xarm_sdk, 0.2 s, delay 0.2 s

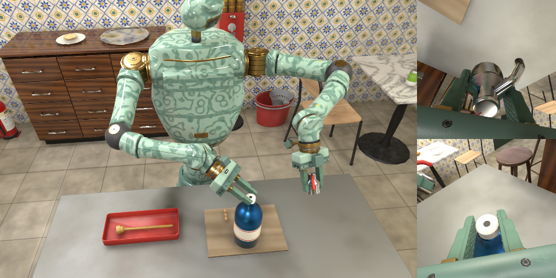R 563 126 235, 51 74 -43, 83 -56 1, 30. L 529 340 223, 46 10 -88, -31 95 -5, 45. Base. Camera 1180 -52 991, -77 6 -64, 9 100 -1
right.set_servo_cartesian([562.5, 125.6, 235.1, 178.4, -64.3, 57.0])
right.set_gripper_position(235)
left.set_servo_cartesian([529.2, 339.5, 222.9, -176.5, 27.7, -160.5])
left.set_gripper_position(349)
base.move(0.0, 0.0, 0.0)

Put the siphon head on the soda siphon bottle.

right.set_servo_cartesian([563.0, 125.8, 234.6, 178.6, -64.3, 56.9])
right.set_gripper_position(544)
left.set_servo_cartesian([529.3, 339.6, 223.0, -176.5, 27.6, -160.5])
left.set_gripper_position(272)
base.move(0.1, 0.0, 0.0)
